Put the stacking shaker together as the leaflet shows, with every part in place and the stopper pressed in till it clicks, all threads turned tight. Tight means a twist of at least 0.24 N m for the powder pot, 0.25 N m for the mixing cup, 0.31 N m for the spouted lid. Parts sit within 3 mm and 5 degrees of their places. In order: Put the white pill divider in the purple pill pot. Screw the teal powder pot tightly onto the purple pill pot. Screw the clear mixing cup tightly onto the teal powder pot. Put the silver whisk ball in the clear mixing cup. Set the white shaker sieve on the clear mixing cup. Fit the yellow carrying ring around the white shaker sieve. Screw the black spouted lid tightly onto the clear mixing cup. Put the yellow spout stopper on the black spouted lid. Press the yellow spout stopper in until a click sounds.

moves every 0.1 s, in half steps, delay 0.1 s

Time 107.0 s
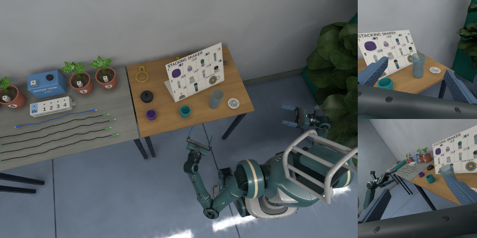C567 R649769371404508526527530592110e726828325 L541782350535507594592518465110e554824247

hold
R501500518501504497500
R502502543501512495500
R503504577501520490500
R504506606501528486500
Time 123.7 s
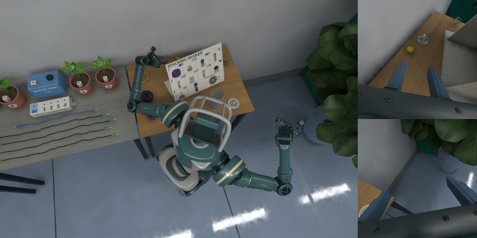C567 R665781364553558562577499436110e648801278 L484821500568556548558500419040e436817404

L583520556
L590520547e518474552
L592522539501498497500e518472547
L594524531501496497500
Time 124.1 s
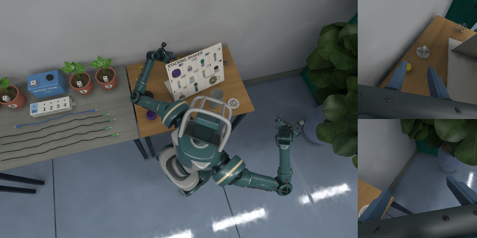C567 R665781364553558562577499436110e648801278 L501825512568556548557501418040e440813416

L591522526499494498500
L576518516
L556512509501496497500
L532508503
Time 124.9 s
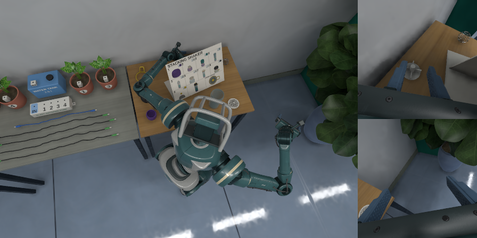C567 R665781364553558562577499436110e648801278 L524830518567554551561500421040e445805427

L516536520
L523546528
L526548529
L521538520
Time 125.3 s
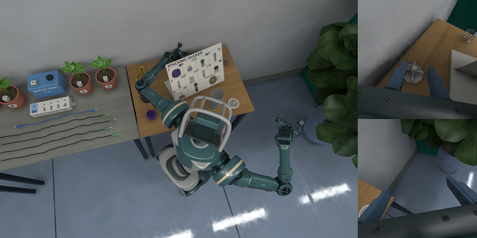C567 R665781364553558562577499436110e648801278 L527837522567554551561500420040e448804431

L514526513498500501500
hold
hold
hold
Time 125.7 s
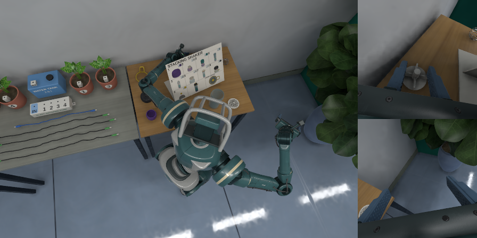C567 R665781364553558562577499436110e648801278 L530843525567555550560500420040e453806434

hold
L500500500500500500467
hold
hold
hold
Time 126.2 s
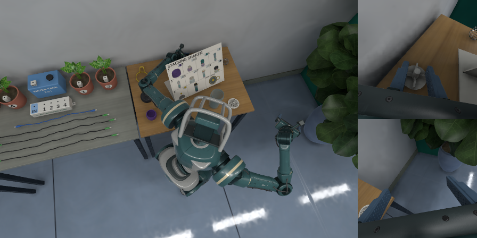C567 R665781364553558562577499436110e648801278 L530843525567555550560500420029e453806434

hold
hold
hold
L502494499
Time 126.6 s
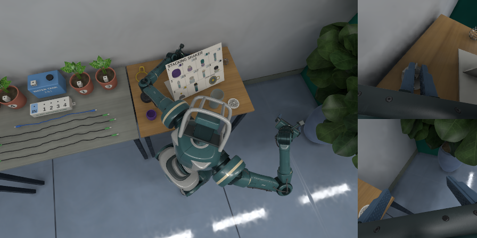C567 R665781364553558562577499436110e648801278 L530843525567555550560500420011e453806434

L500488500
L495478499
L487472494500502500500
L469466483500504500500
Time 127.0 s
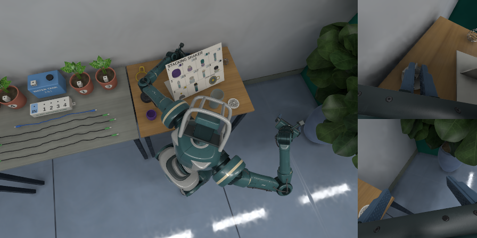C567 R665781364553558562577499436110e648801278 L530840525567555550561500420011e452804434

L453460474500506500500
L436452465500508500500
L422444457502508499500
L414440448502508499500e464532442
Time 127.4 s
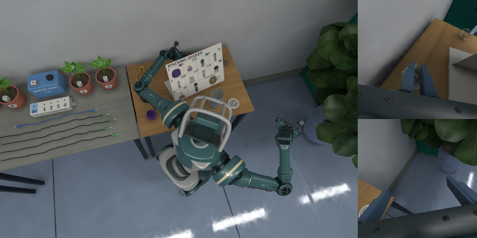C567 R665781364553558562577500436110e648801278 L518830518569555547557500418011e446805428

L411440438501510502500
L412444431501510502500
L416450426500508500500
L421458419498508501500e479524440
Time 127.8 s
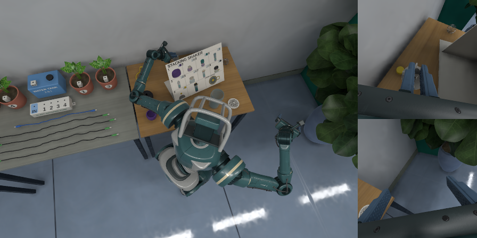C567 R665781364553558562577500436110e648801278 L499817505572554544552501414011e439812415

L425464410498508501500e480522433
L431474401500506500500e483526427
L439486394500504500500
L449500388
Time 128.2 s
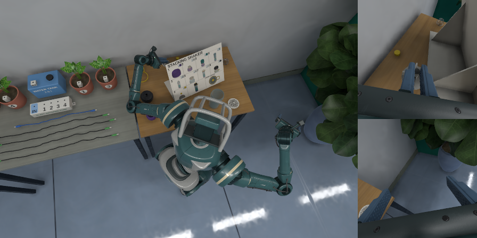C567 R665781364553558562577499436110e648801278 L485811488573555541549500413011e435817401

L461510384
L471522383498500501500
L483532383498498501500
L493542384
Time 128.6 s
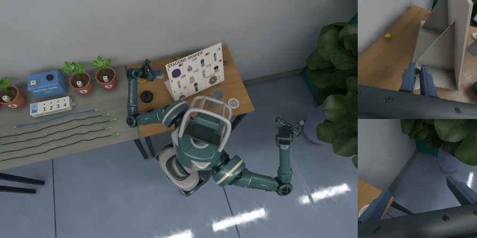C567 R665781364553558562577499436110e648801278 L476812464573555541548501412011e435825380

L501548386499496498500
L508554389497494499500
L515558394497496499500
L519554408499496498500
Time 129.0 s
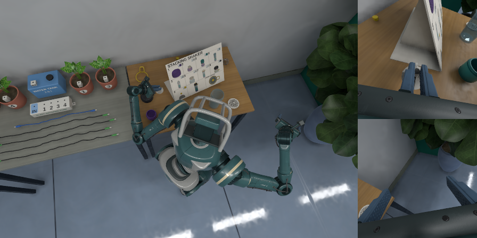C567 R665781364553558562577499436110e648801278 L476823437571555544552500415011e446833354

L517544430500496500500
L513530455
L507514480499500498500
hold
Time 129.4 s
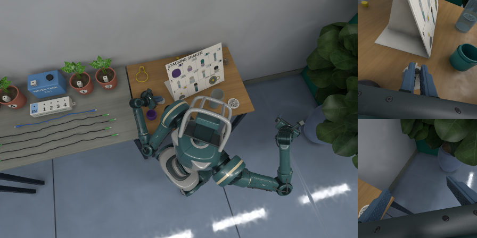C567 R665781364553558562577499436110e648801278 L479831424570555546554501416011e461836337

hold
hold
R500498500 L500498500
R500488500e500488500 L500488500e500488500
R500474500e500474500 L500476500e502474499
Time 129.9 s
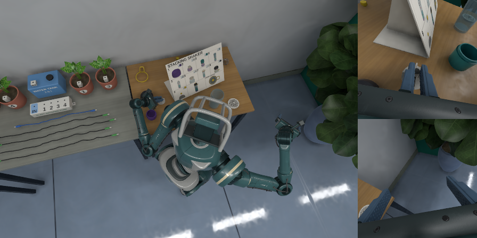C567 R665780364553558562577499436110e648801278 L479831424570555545554500416011e462836336

R500462500e500462500 L500464500e500462500
R500454500e502456503 L500454500e496458500
R500450500e503454505 L500448500e492456502
R500454500e501458502 L500454500e497458502
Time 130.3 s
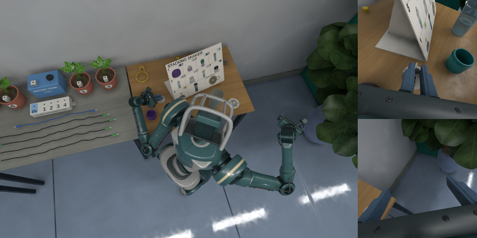C567 R665773364553558562577500436110e648794278 L479823424570555545554500416011e461829336

R500460500e500460500 L500460500e500460500
R500460500e500460500 L500460500e502460499
R500460500e500458500 L500460500e502458499
R500458500e499458498 L500460500e502458499
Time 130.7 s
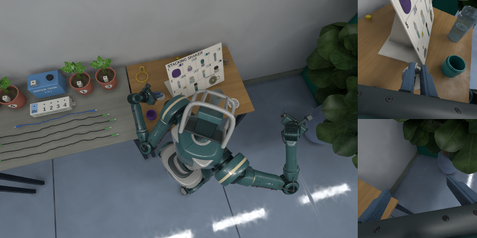C567 R665763364553558562577500436110e648785279 L479813424570555545554500416011e461819336

R500460500e499458498 L500460500e502458499
R500458500e500458500 L500458500e500458500
R500460500e500460500 L500460500e500460500
R500460500e500460500 L500460500e500460500
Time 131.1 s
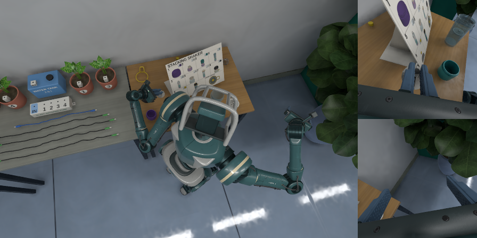C567 R665754364553558562577499436110e648775278 L479804424570555545554500416011e461810336

R500460500e499460498 L500460500e500460500
R500460500e500460500 L500460500e500460500
R500466500e499464498 L500466500e504462500
R500476500e496470493 L500476500e511468498
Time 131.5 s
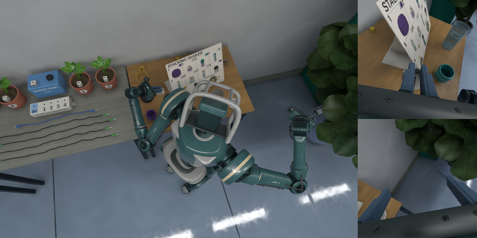C567 R665745364553558562577500436110e648767278 L479795424570555545554500416011e461801336

L500490500
hold
hold
hold
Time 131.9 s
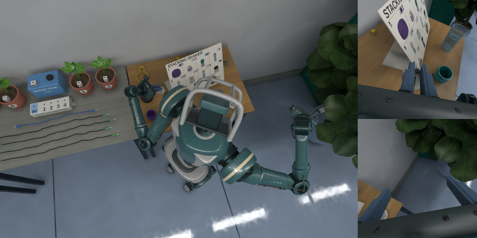C567 R665742364553558562577499436110e648763277 L479793424570555545554500416011e462797336

R500498500
hold
L500498500e489482488
Le479464475
L500498500e474454471
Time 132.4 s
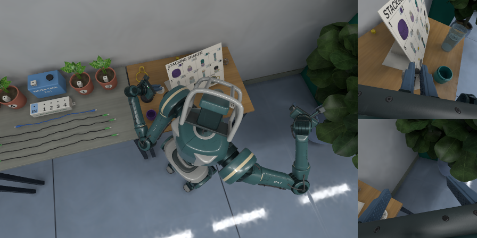C567 R665742364553558562577499436110e648763278 L479792424571555545554500416011e461796335

Le476456475
hold
hold
hold
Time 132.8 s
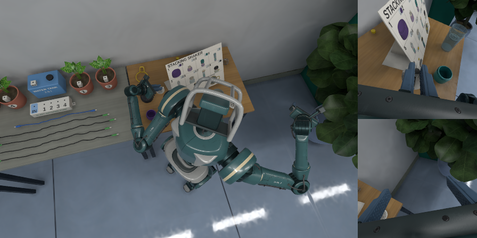C567 R665742364553558562577499436110e648763278 L479792424570555545554500416011e457788330

B500500502
L500500500 B499499508
B498498515
B498497522
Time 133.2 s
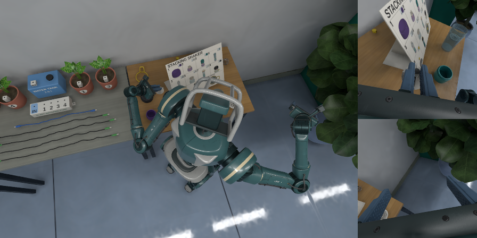C567 R664742365552558563577499436110e648763279 L478792423570555546555500417011e457788329

B497496528
B497495535
B496494542
B495493548
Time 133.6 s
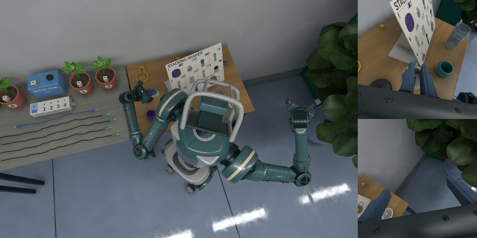C567 R660742376546558568583499444110e652763287 L469792415565555553563500422011e457788322

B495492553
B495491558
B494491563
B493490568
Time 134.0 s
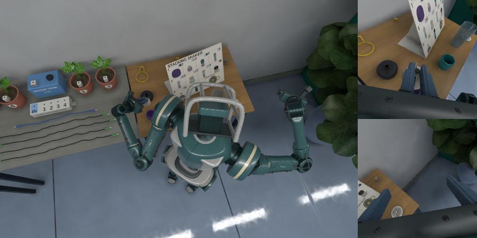C567 R652742391536558573590499457110e657763303 L457792403557555561573500432011e459788307

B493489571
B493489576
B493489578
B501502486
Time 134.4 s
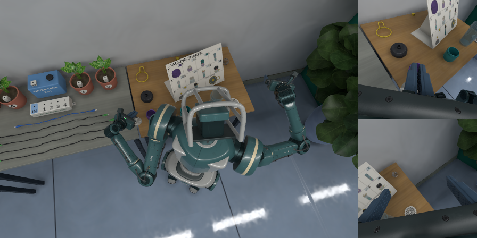C567 R634742413517558580598500480110e660763326 L442792377540555573588500452004e466788287

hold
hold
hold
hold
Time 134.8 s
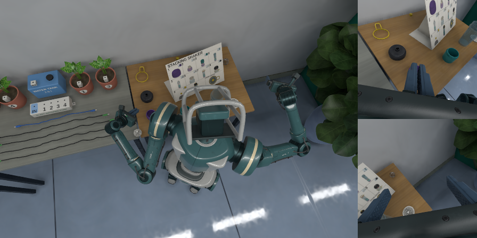C567 R639742408521558579597499474110e660763322 L445792384545555571585500447004e464788290

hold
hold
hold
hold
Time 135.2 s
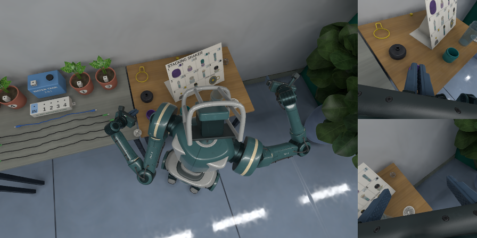C567 R638742408521558579597499475110e660763323 L445792383544555571585500447004e464788289

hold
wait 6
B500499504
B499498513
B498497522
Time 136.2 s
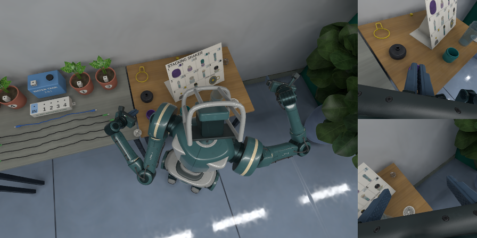C567 R638742409521558579597499475110e660763324 L444792383544555571585500448004e465788289

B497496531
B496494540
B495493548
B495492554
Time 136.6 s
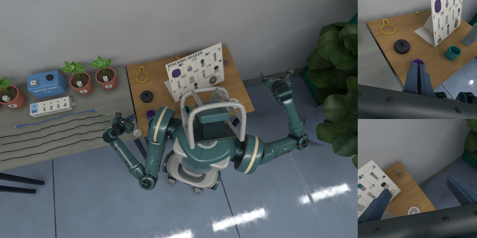C567 R632742415515558580598499482110e660763333 L441792375539555574589500454004e468788281

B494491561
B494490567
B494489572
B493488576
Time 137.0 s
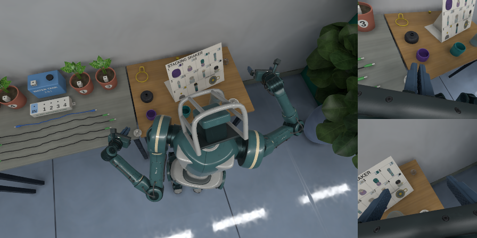C567 R616742427501558582600499499110e657763353 L434792355526555580595500470004e478788267

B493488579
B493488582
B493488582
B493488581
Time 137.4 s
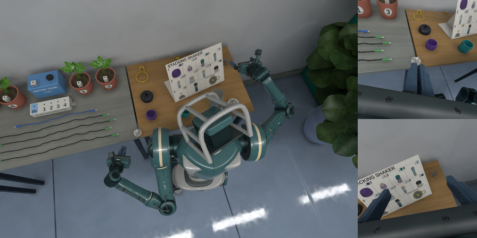C567 R588742441480558579597499525110e648763377 L431792323504555584600500496004e495788252

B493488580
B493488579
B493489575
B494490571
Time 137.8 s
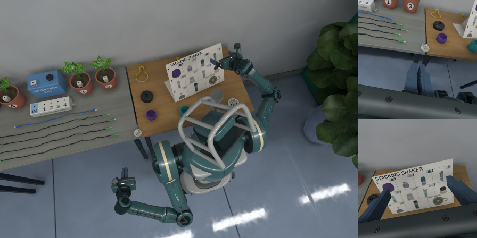C567 R563742446463558573589499545110e633763399 L435792298486555583599500517004e515788240

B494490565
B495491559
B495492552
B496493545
